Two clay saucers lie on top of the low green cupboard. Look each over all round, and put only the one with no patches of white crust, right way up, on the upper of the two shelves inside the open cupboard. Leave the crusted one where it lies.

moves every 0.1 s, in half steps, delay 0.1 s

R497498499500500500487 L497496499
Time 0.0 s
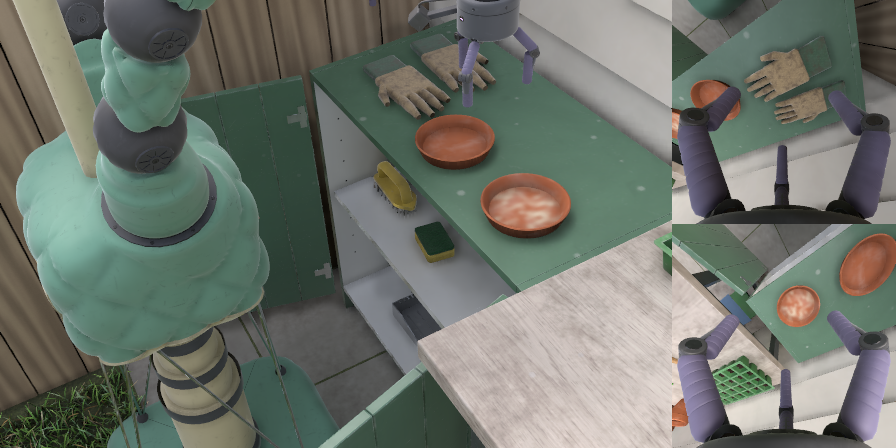C542 R535658490500600500456500590102e469560445 L504674604500600500455500590102e428575583

R492506508501498497500
R486520523500498496473
R475544545500494489500
R465566567500492485475 L498498501
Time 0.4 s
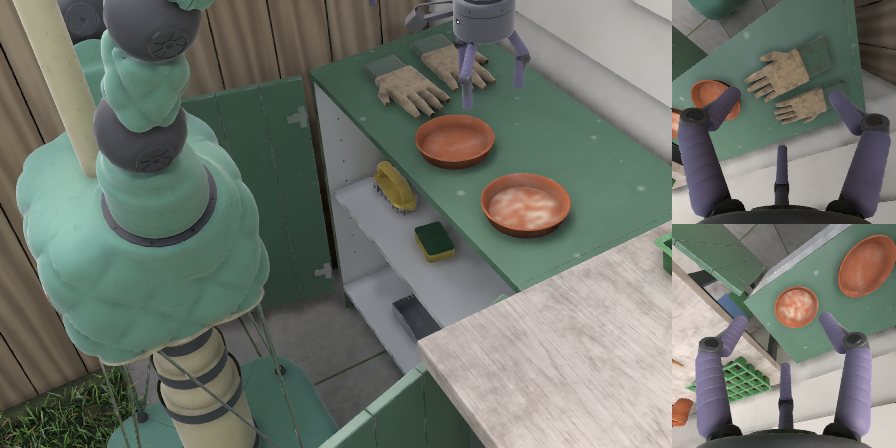C542 R533661493502600500455501589078e469560445 L504674604500600500455500590102e428575583

R456580581501490482500
R452586587503490481481
R451586590502488480500
R453588589502488480480
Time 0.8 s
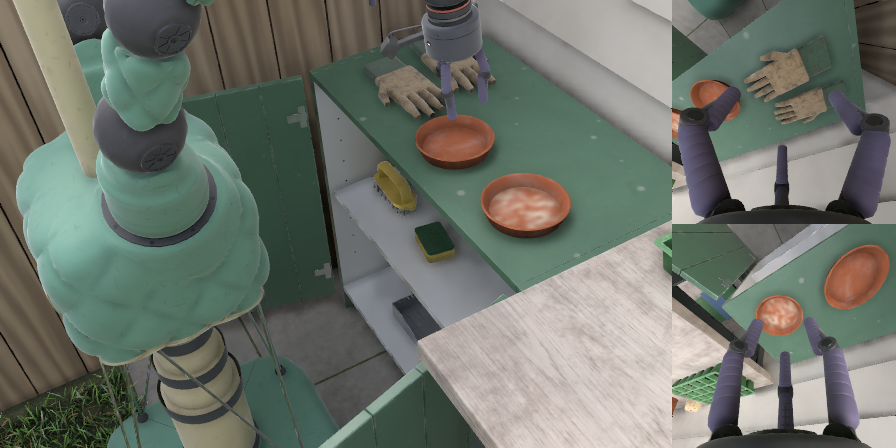C542 R526675507512599501450506586049e470563453 L504675604500600500455500590102e428575583

R451588590502488480500
R453588589502488480500
R453588589502488480500
R453588589502488480500
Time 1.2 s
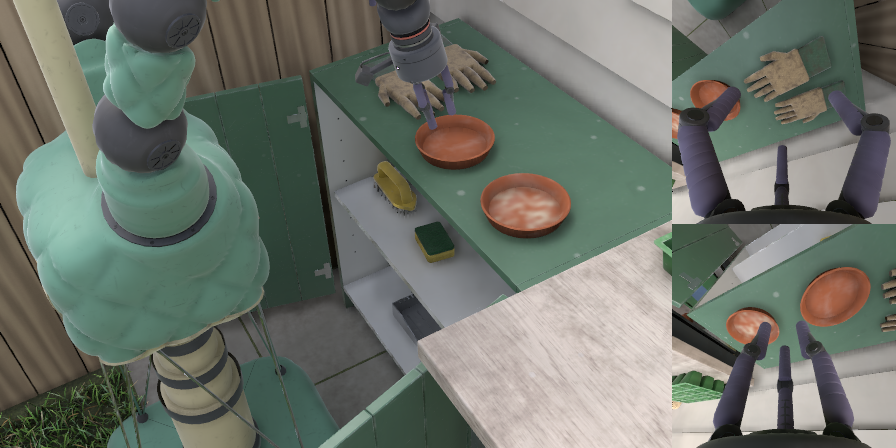C542 R518691523524597502445512582035e473569465 L504675604500600500455500590102e428575583

R453588589502488480500
R453586589504488479500
R458576576503490481500
R467560561503492486500
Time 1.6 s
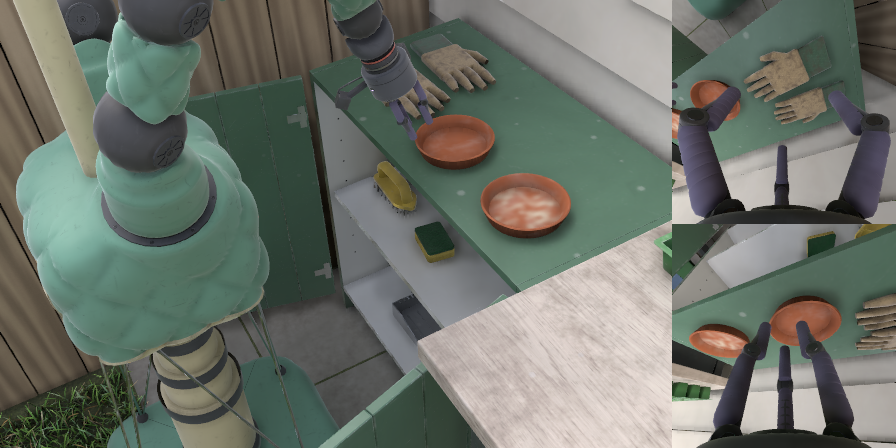C542 R510708539535593505441518578035e473580482 L504675604500600500455500590102e428575583

R479536539502496490500
R491516519
hold
hold
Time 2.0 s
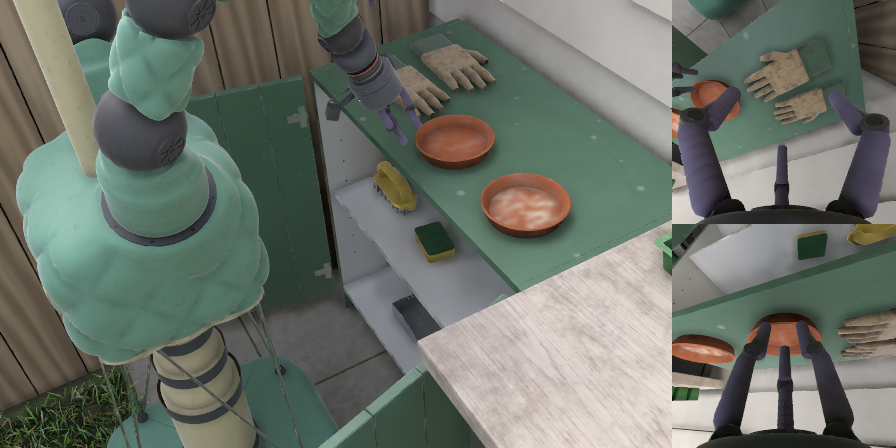C542 R506714546540591507440521577035e470588491 L504675604500600500455500590102e428575583

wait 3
R498496496
R498494496
hold
hold
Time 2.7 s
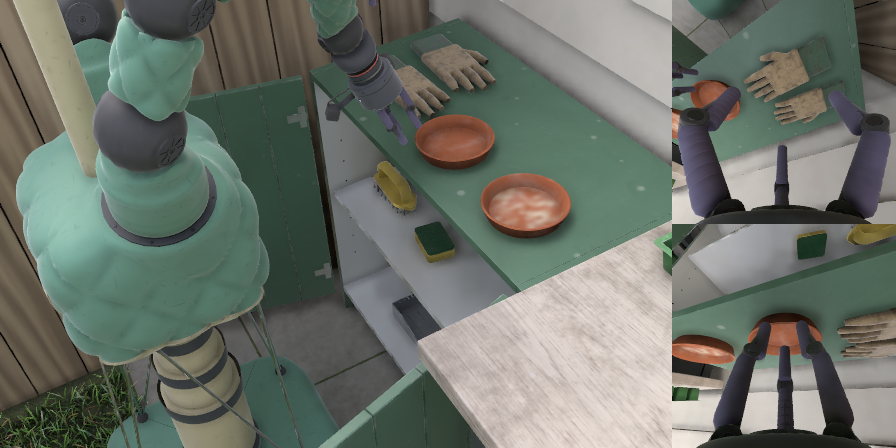C542 R506714546540591507440520577035e470588490 L504675604500600500455500590102e428575583

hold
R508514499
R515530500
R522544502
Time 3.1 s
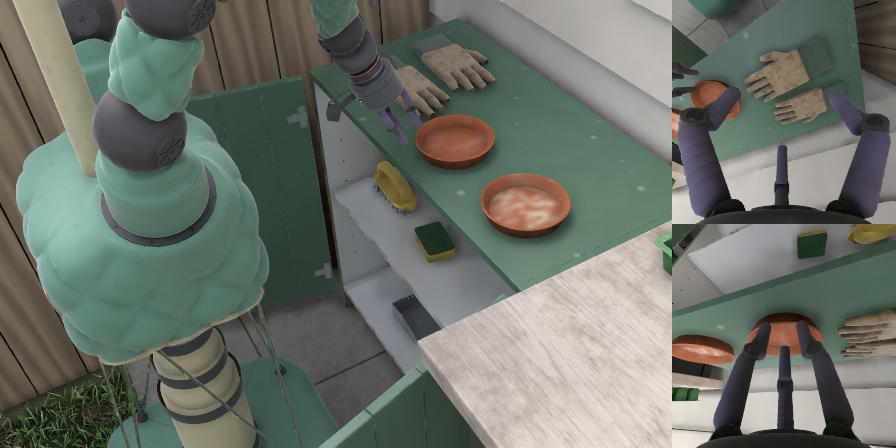C542 R507715546540591507440521577035e470588490 L504674604500600500455500590102e428575583

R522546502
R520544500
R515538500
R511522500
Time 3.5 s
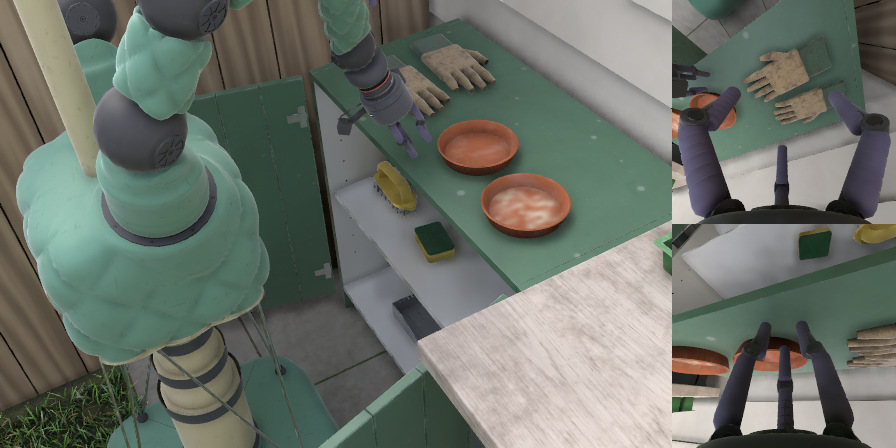C542 R511724547540591507440520577035e474596493 L504675604500600500455500590102e428575583

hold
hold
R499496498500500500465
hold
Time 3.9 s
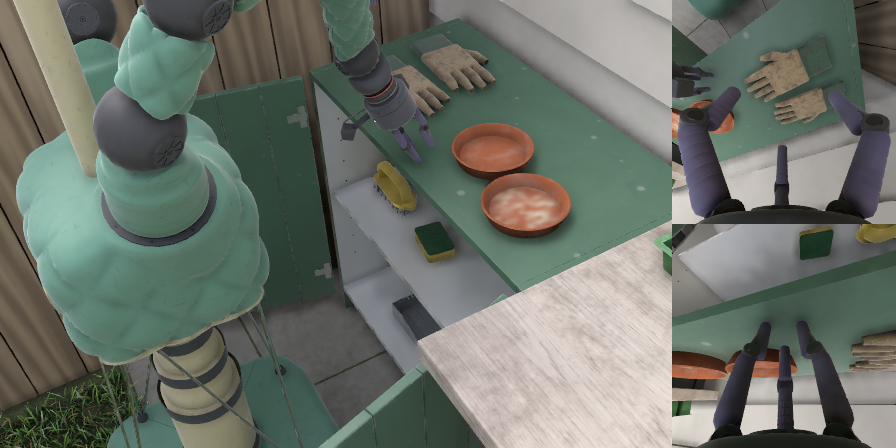C542 R512726547540591507440521577035e475599494 L504675604500600500455500590102e428575583

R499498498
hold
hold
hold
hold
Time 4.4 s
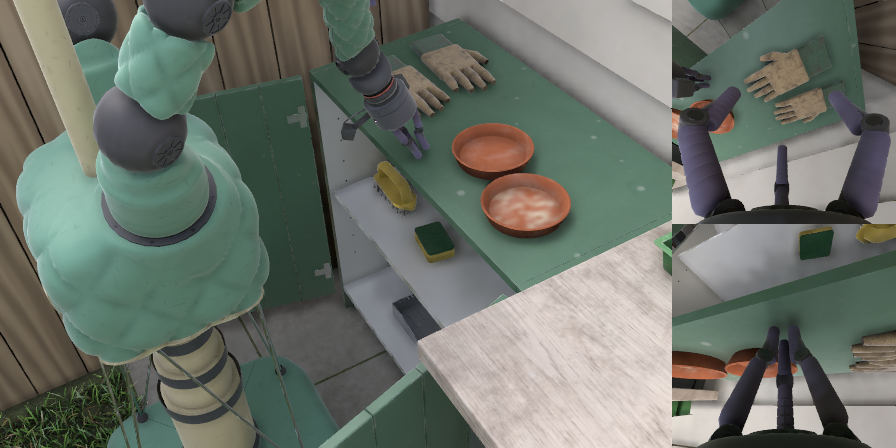C542 R512727547540591507440521577004e475599494 L504675604500600500455500590102e428575583

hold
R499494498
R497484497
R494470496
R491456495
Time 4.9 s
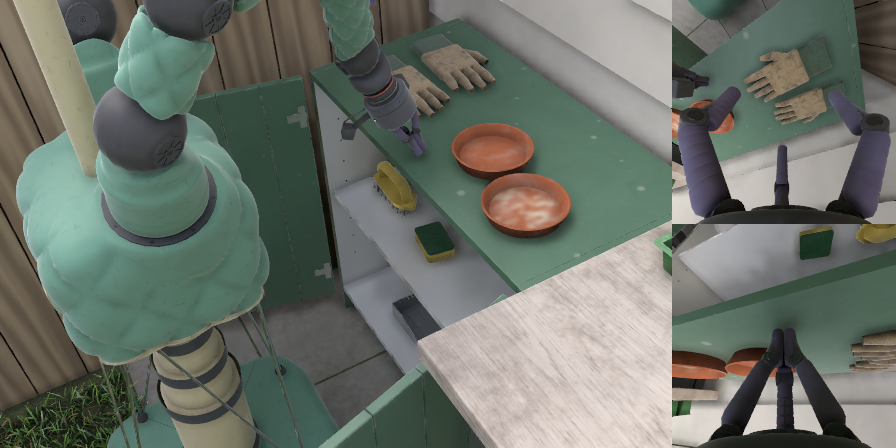C542 R512726547540591507440521577002e475598493 L504675604500600500455500590102e428575583

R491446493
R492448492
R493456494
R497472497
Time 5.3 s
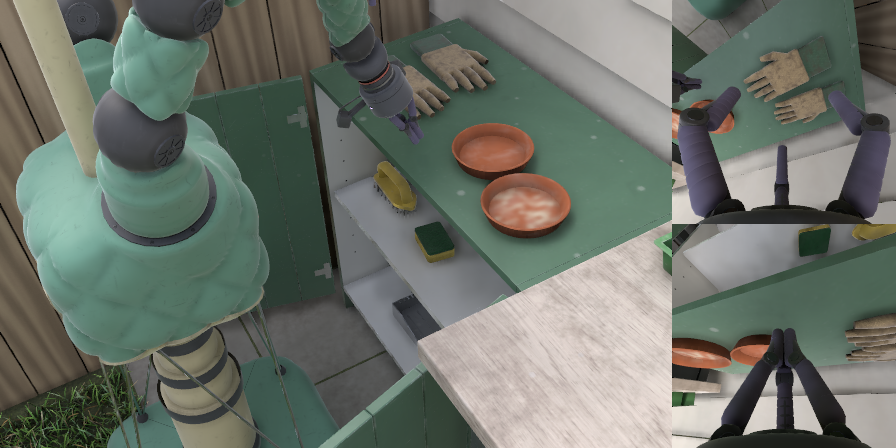C542 R511718546540591507440521577002e473592491 L504675604500600500455500590102e428575583

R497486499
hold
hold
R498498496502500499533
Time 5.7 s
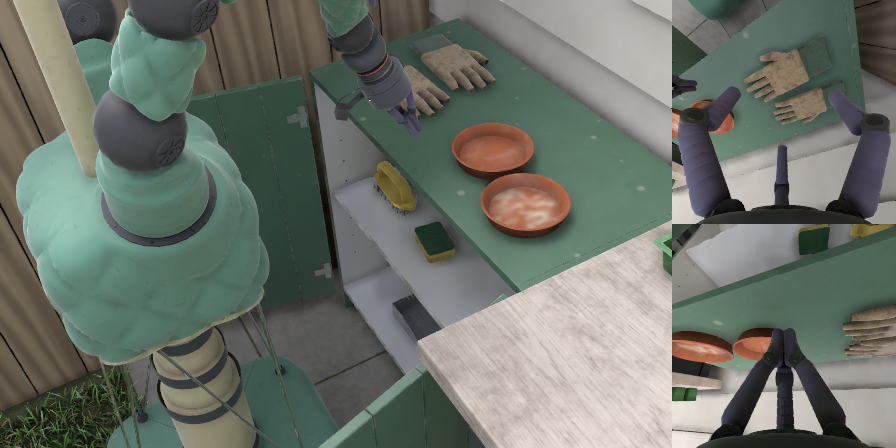C542 R510715546540591507440521577002e472589490 L504675604500600500455500590102e428575583

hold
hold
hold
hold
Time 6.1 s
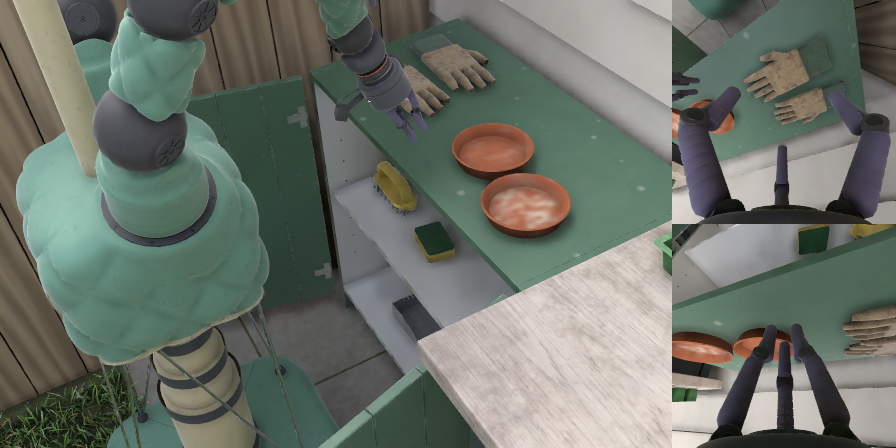C542 R510715546540591508440520577030e472589490 L504675604500600500455500590102e428575583

hold
R501496497
R512498488
R528502478
R548504465
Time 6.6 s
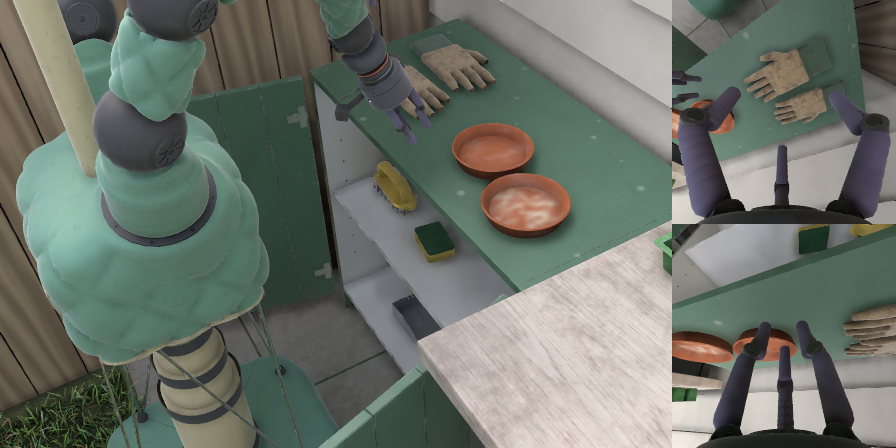C542 R511715545540591507440520577035e472589489 L504675604500600500455500590102e428575583

R563508454
R566516455
R556524464
R542532480
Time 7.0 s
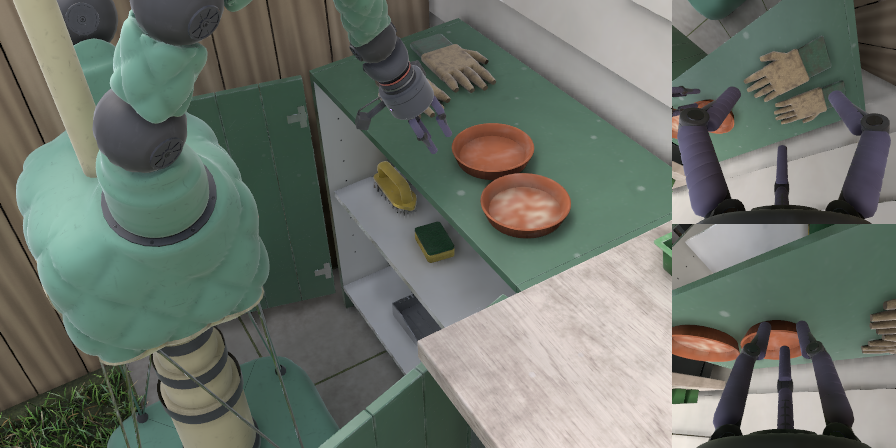C542 R521717539540591508440520577035e478591484 L504675604500600500455500590102e428575583

R527536493
R520536500
R515532500
R508520499
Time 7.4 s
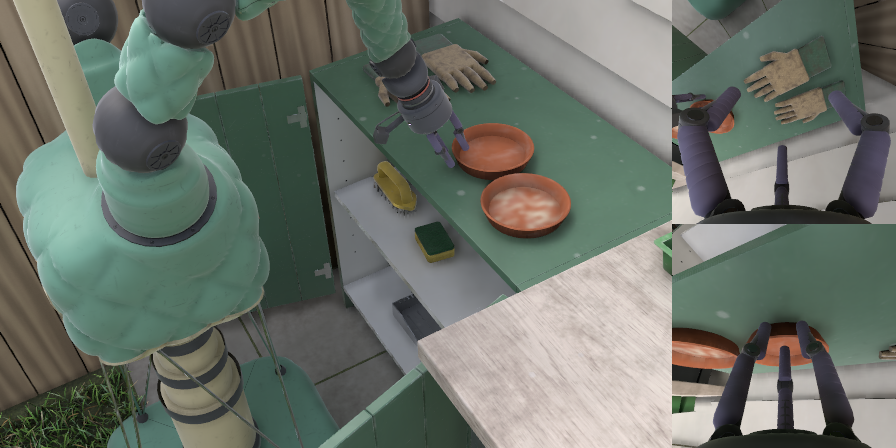C542 R528723537540591508440520577035e482597484 L504675604500600500455500590102e428575583

hold
hold
R499496498500500500465
hold
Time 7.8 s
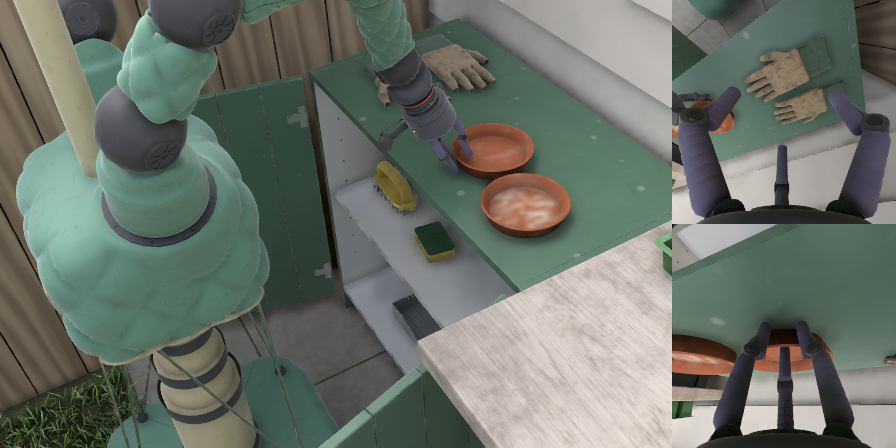C542 R529726537540591507440520577035e483600484 L504675604500600500455500590102e428575583

hold
R497498499
hold
hold
